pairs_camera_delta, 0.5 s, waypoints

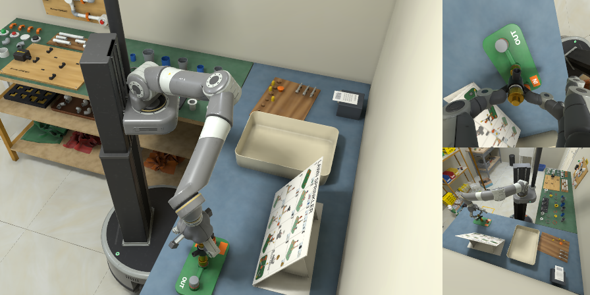R -64 319 1467, 12 61 79, -67 -53 51, 33, tips 0 -30 157, 30 106 171, 0 26 160, -30 98 175. Base. Camera 1413, 0 -70 -71

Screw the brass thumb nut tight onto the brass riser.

position x=+0 y=+0 z=-1 rotation rx=-2.0 ry=-44.7 rz=-43.5 grip=+1 thumb thumb_x=+0 thumb_y=-1 thumb_z=+0 index index_x=+0 index_y=+14 index_z=-10 middle middle_x=+0 middle_y=+1 middle_z=+0 ring ring_x=+0 ring_y=+26 ring_z=-17 | base forward=+0 left=+0 turn_left=+0.0
